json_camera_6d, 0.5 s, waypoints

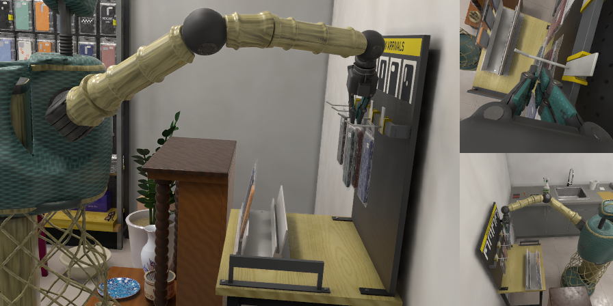R 389 -117 1536, -2 81 59, 100 6 -6, 8. Base. Camera 717, 5 -97 -23
{"arm": {"position": [0.389, -0.117, 1.536], "rotation": [0.080, -0.586, 0.807, 0.997, 0.060, -0.056], "gripper": 0.008}, "base": [0.000, 0.000, 0.000]}

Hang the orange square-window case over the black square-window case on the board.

{"arm": {"position": [0.384, -0.141, 1.552], "rotation": [0.073, -0.331, 0.941, 0.997, 0.061, -0.056], "gripper": 0.009}, "base": [0.000, 0.000, 0.000]}
